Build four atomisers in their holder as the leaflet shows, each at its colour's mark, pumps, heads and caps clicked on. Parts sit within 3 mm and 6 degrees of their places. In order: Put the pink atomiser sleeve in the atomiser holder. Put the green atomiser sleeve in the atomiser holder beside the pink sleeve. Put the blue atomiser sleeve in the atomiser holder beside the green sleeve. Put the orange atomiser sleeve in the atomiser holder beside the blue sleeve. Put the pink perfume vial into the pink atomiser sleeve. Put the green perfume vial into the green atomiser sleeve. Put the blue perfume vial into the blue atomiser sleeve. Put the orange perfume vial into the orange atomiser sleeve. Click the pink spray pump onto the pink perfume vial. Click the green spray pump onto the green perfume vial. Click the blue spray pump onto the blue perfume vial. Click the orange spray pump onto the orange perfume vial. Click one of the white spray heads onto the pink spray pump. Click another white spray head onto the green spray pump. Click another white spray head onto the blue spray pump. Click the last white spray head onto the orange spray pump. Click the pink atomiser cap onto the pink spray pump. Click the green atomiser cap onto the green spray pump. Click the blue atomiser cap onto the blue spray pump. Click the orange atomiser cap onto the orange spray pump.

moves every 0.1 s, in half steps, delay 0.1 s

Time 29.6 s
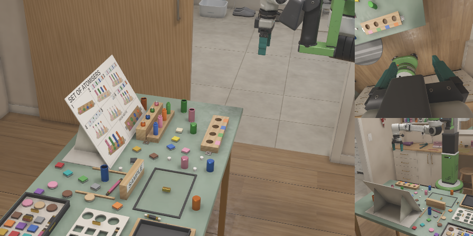C530 R588673688500600500533500594094e673627681

hold
B502499500
B509498500
B517496500
B524495500
B529493500
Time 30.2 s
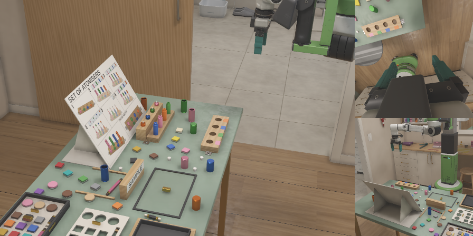C530 R582673692500600500533500594094e667627685

B533492500
B536492500
B537492500
B535492500
B531492500
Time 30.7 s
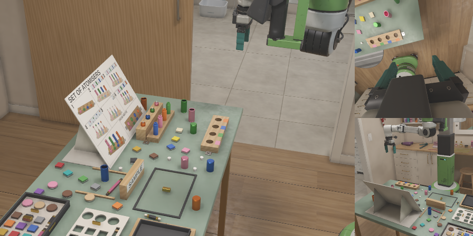C530 R565673703500600500533500594094e650627695

B525494500
B517496500
B509498500
hold
hold
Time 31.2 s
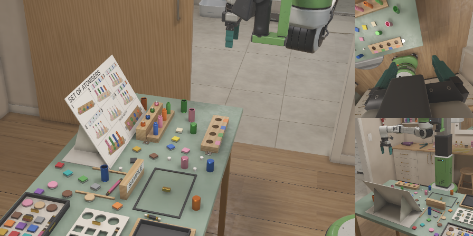C530 R558673707500600500533500594094e643627700

hold
R497502499500500500460
R491514493500500500460
R480532489500500500460
R462556482500498500500
R447576473500496500460
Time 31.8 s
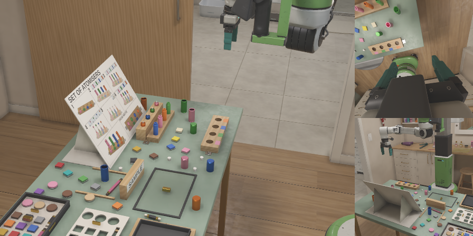C530 R555678706500600500533500594084e639631701

R443586468500496500467
R442588466e447552514
R441588469501498502500e439550511
R439588469e438554507
R441588469500498500500e436556503
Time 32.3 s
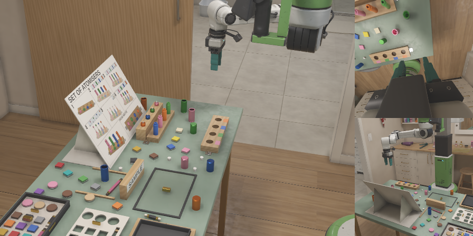C530 R539702697500600500530500595046e623646705

R441588469500496500500e436556499
R441588469501496502500e439552495
R444586470
R451580473501498502500
R463568479
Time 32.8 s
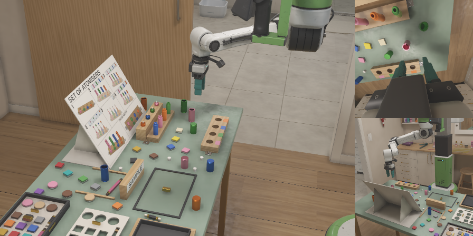C530 R524726689500600499528500596046e607660703

R475550487
R487532495
R495514498
R500504500500498500500
hold
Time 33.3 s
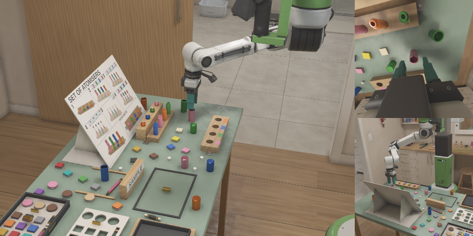C530 R519736686500600500527500596046e603665702

hold
R502510499
R502522499
R502534499
R500536500
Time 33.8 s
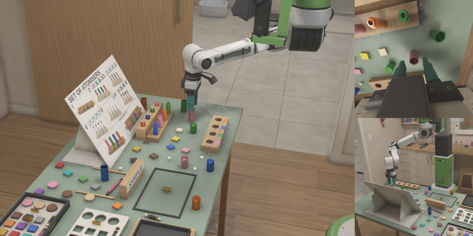C530 R519739687500600500527500596046e603667701

R500530500
R499520498
R500510500
hold
hold
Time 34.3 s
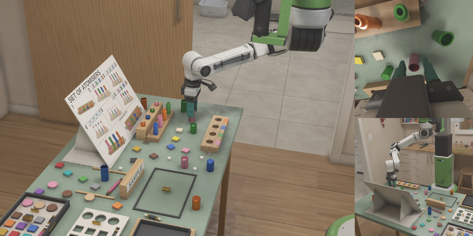C530 R519745687500600500527500596046e602670699

hold
R500500500500500500460
R500500500500500500460
R500500500500500500460
hold
R500498500500500500463
Re499494503
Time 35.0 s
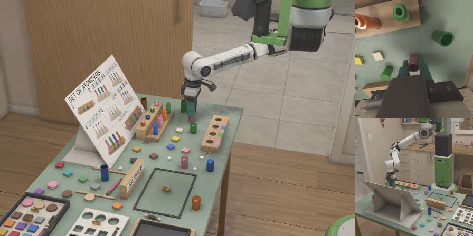C530 R519745687500600500527500596026e602670699

hold
hold
hold
hold
R501480497
R503460492
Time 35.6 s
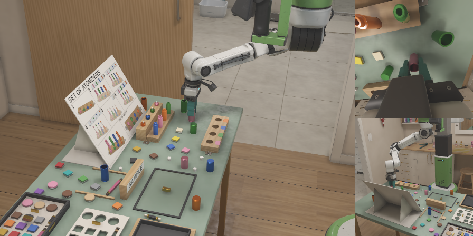C530 R519744686500600500527500596025e602669700

R510444472
R516440445
R523452421e504490505
R529470405e497502499
R532486395e492518492
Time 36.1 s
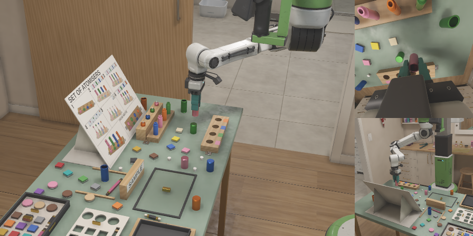C530 R524731670500600500527500596025e604666701

R533494393500502500500e484528487
R533498393e479532485
R532502395
R526510408
R523518425
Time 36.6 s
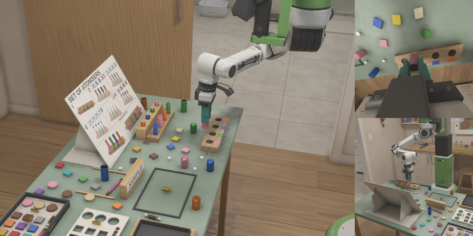C530 R532731642500600500528500596025e598675697

R514524451
R507522475
R503514492
hold
hold
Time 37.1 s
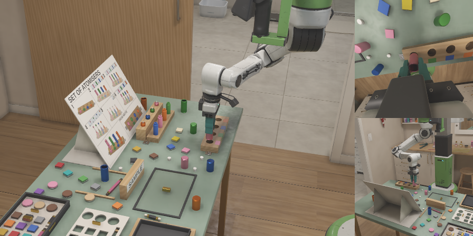C530 R534735635500600500528500596025e596679694

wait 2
R502508499
R504518498
R504526498
R502526499
R502526499
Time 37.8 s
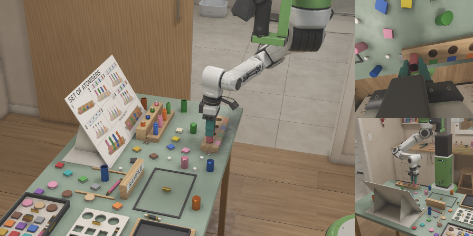C530 R535740635500600500528500596025e598681693

R500522500
R500512500
hold
hold
R500500500500500500514
hold
